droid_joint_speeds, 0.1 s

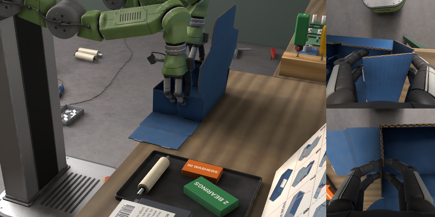R joints -13 -10 68 43 39 -118 -36, 531 -101 811, 8 0 -100, 4 100 1, 0, tips 18 0 144, 18 13 144, -18 8 143, -18 -6 143. L joints -4 -16 69 49 59 -127 -39, 492 109 816, -1 -22 -97, 3 97 -22, 86, tips 18 67 146, 18 -35 147, -18 -35 147, -18 67 147. Torso joints 676. Base. Camera 933 -1233 1409, -33 82 -46, 93 38 1

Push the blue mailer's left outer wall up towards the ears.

[0.00, 0.00, 0.00, 0.00, 0.00, 0.00, 0.00, 1.00, 0.000, 0.000, 0.000, 0.000, 0.000, 0.000, 0.000, 0.000, 0.000, 0.000, 0.000, 0.000, -0.20, 0.01, -0.09, 0.05, -0.43, 0.08, 0.11, 0.36, 0.000, 0.000, 0.000, 0.000, 0.014, 0.000, 0.000, 0.014, 0.000, 0.000, 0.000, 0.000, 0.000, 0.000, 0.000, 0.00]
